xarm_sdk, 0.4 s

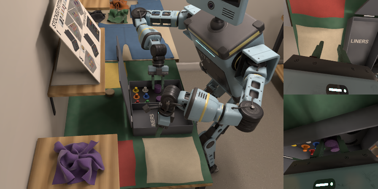R 386 -80 48, 18 42 -89, -93 38 -1, 41. L 582 272 141, 16 -8 -98, -51 -86 -1, 46. Base. Camera 1052 994 1126, -35 -66 -67, -90 44 3
right.set_servo_cartesian([385.6, -79.7, 48.1, -179.6, 27.1, -112.0])
right.set_gripper_position(314)
left.set_servo_cartesian([582.3, 272.2, 140.8, -179.4, -10.2, -30.5])
left.set_gripper_position(354)
base.move(0.0, 0.0, 0.0)

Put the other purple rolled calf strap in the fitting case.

right.set_servo_cartesian([385.5, -79.8, 42.5, -179.6, 27.1, -112.1])
right.set_gripper_position(277)
left.set_servo_cartesian([582.4, 272.1, 140.8, -179.4, -10.2, -30.5])
left.set_gripper_position(351)
